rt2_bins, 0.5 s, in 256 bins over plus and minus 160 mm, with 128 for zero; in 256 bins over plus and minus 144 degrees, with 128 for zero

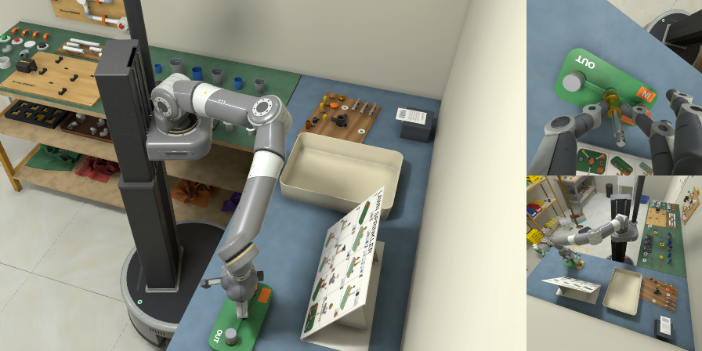R 272 -564 97, -2 12 -99, -13 98 12, 16, tips 0 -21 175, 30 95 176, 0 18 178, -30 95 177. Base. Camera 337 -1371 1413, 0 70 -71, 100 -1 0

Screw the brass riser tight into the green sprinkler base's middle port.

0 128 128 128 128 128 128 215 128 106 136 128 128 128 128 159 142 128 128 128 128 128 128
